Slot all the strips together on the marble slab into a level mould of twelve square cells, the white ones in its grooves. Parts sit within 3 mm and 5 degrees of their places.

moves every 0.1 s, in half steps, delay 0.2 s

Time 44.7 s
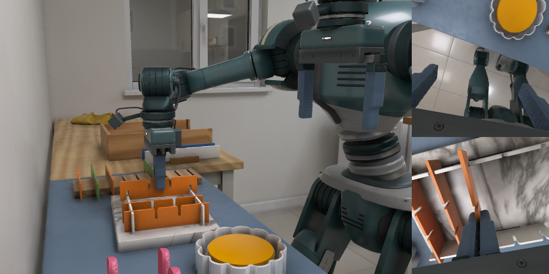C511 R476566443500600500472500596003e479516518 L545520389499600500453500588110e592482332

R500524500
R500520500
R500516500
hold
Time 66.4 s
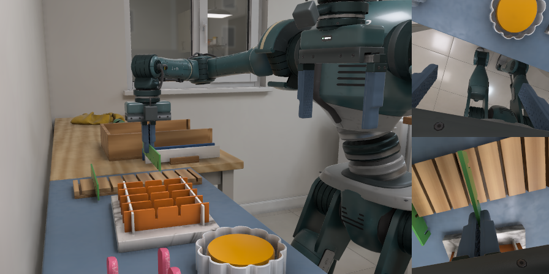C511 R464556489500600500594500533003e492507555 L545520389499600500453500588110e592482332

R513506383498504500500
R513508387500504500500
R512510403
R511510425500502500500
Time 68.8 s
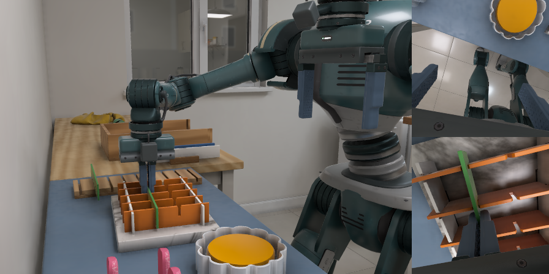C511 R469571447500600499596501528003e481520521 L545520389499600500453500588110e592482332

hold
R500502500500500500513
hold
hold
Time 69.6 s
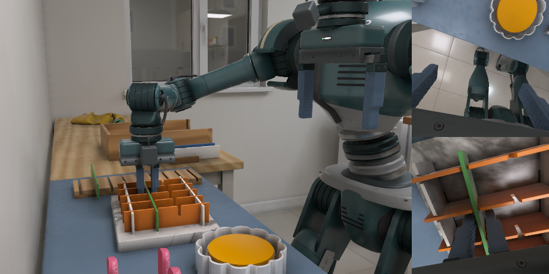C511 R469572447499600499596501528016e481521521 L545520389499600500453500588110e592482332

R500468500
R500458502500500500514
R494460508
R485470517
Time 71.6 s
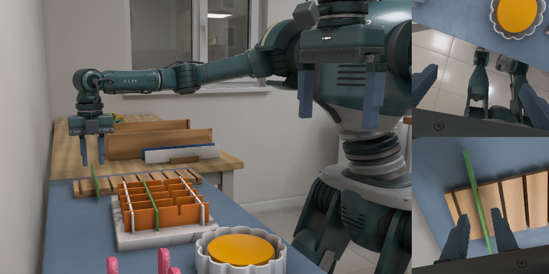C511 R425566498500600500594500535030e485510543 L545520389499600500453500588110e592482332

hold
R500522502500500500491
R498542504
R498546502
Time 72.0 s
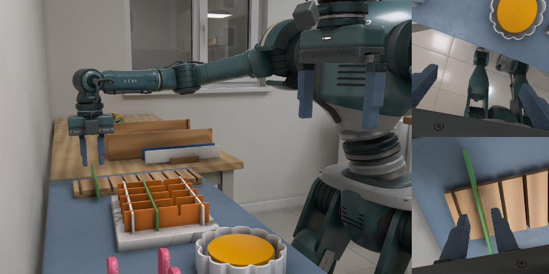C511 R425566498500600500594500535030e485510543 L545520389499600500453500588110e592482332

R498536500
R500522500
hold
hold
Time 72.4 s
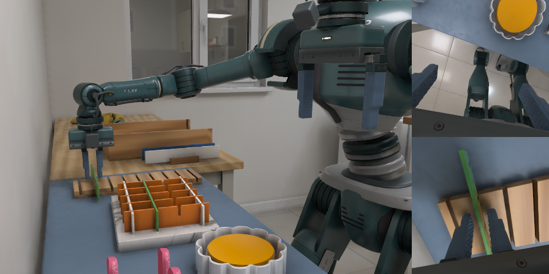C511 R425575498500600500594500535021e485513542 L545520389499600500453500588110e592482332

R500500500500500502479
hold
hold
hold
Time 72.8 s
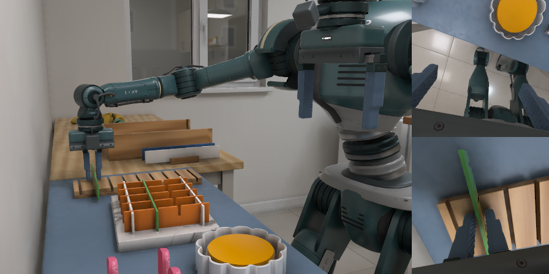C511 R425575498499600500594501535011e485514542 L545520389499600500453500588110e592482332

R500496500
R500484500
R500466500
R500446500
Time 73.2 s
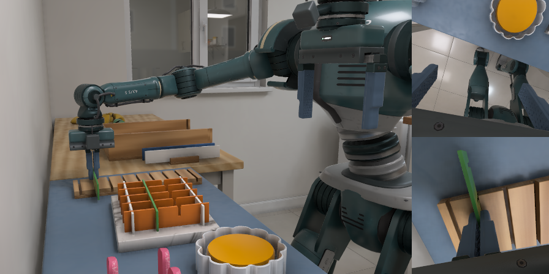C511 R425575498499600500594501535003e486513542 L545520389499600500453500588110e592482332

R502432498
R508442492
R519460485
R536472470500502498500
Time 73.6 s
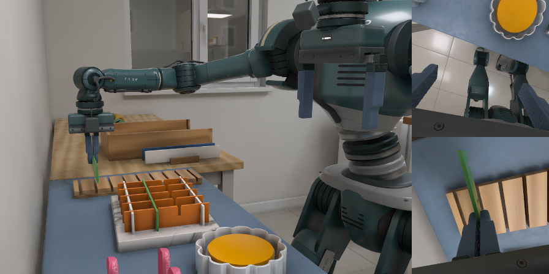C511 R426563498499600500594501535003e485510544 L545520389499600500453500588110e592482332

R551480453
R566486438502502500500
R578492431502504500500
R583498427500504498500
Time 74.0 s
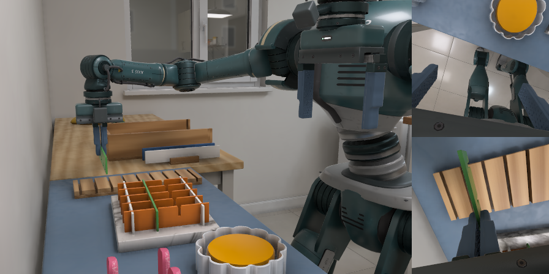C511 R435557490499600500594501534003e485508545 L545520389500600500453500588110e592482332

R585500425
R585502425500504500500
R583504427500504500500e486508465
R581506427500504498500
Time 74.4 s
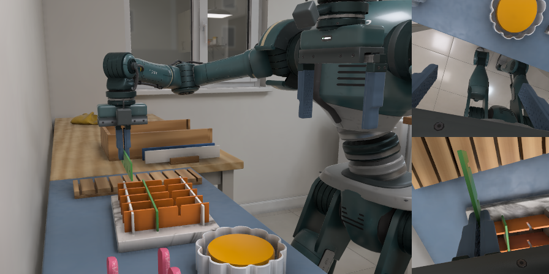C511 R456556471499600500595501531003e484511540 L545520389500600500453500588110e592482332

R581508427
R572510436500502500500
R557510447500502500500
R540508464
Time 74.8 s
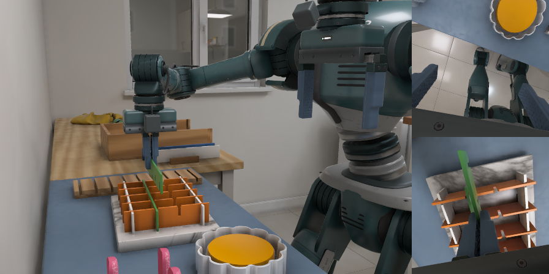C511 R471558457500600500596500529003e481513532 L545520389500600500453500588110e592482332

R523504477498502500500
R511500491
hold
R500500500
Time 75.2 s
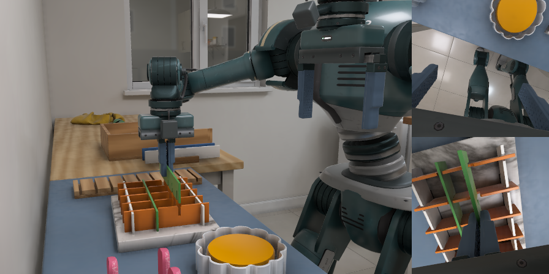C511 R479559450500600500596500528003e480516524 L545520389499600500453500588110e592482332

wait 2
R500506500
R500510500
R500514500
R500518500
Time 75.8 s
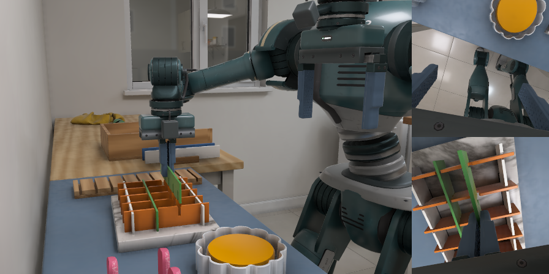C511 R479560450500600499596500528003e480516524 L545520389499600500453500588110e592482332

R500522500
R500524500
R500524500
R500522500
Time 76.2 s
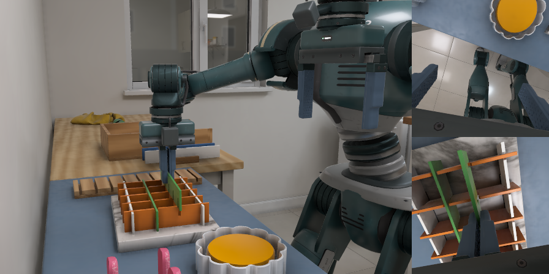C511 R479564450500600500596500528003e481518525 L545520389499600500453500588110e592482332

R500520498
R500522500
R500520500
R498516500
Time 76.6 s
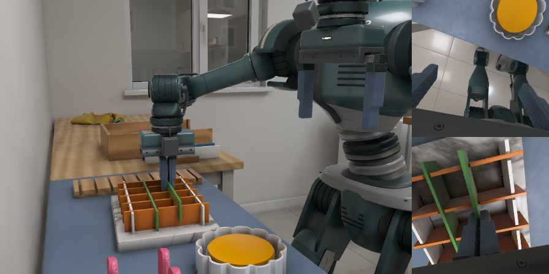C511 R479569450500600500596500528003e481520525 L545520389499600500453500588110e592482332

R500508500
hold
R500502500
hold
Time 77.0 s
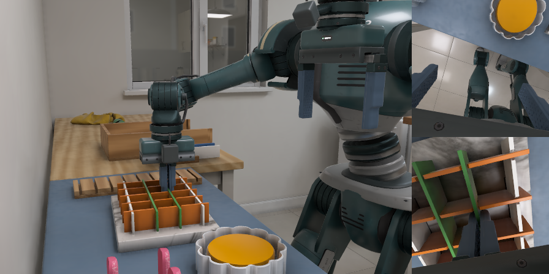C511 R479572450500600499596500528003e482521525 L545520389499600500453500588110e592482332

R500502500502500500513
hold
hold
hold
R500498500
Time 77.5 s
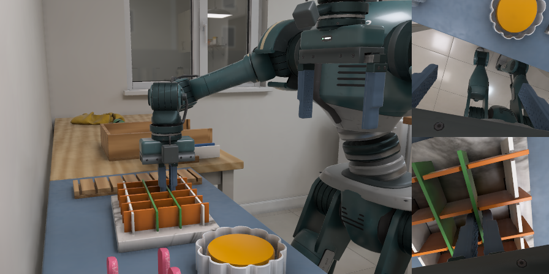C511 R479572450500600499596500528016e482521525 L545520389499600500453500588110e592482332

R500488500
R500476500500500500524
R500462500
R502448496500500500540
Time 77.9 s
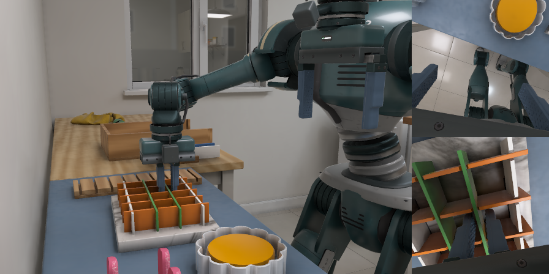C511 R479571450500600500596500528016e482521525 L545520389499600500453500588110e592482332

R511434479500500500540
R525428459500500500540e481462455
R529426450500500500540e477438447
R529426448500500500540e479428447
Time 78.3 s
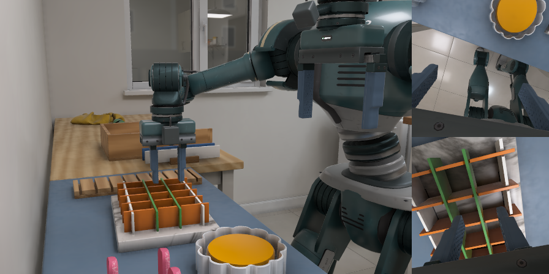C511 R480560448500600499596500527049e480517522 L545520389499600500453500588110e592482332

R525434455500500500540e487434449
R520444463500500500534e492444459
R516460473e496452474
R509474481e499462480
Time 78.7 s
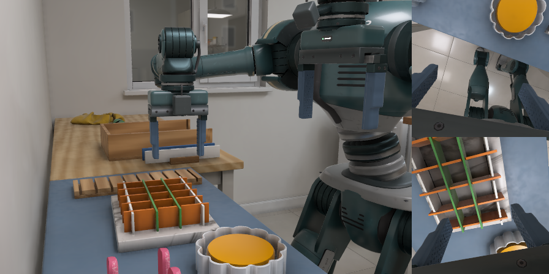C511 R487543436500600500596500528089e475500508 L545520389499600500453500588110e592482332

R505486490e499476490
Re500490498
hold
hold
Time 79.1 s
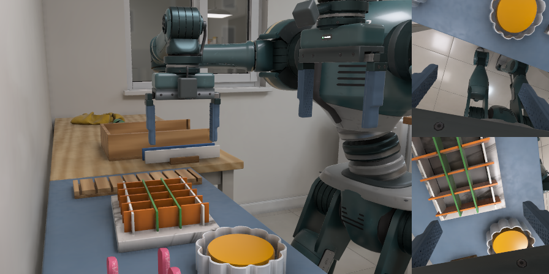C511 R489538433500600500596500528110e475494506 L545520389499600500453500588110e592482332

hold
hold
hold
hold
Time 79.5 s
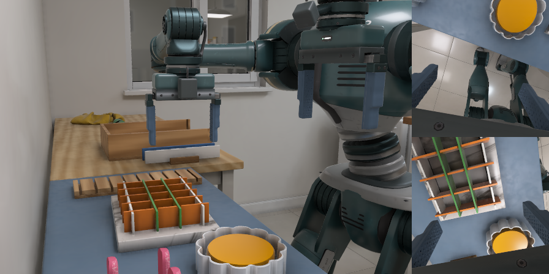C511 R489538433500600499596500528110e475494506 L545520389499600500453500588110e592482332

hold
hold
hold
hold
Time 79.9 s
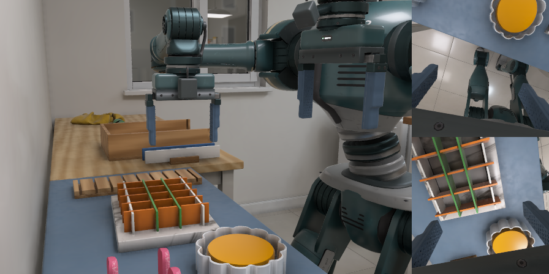C511 R489538433500600499596500528110e475494506 L545520389499600500453500588110e592482332

done
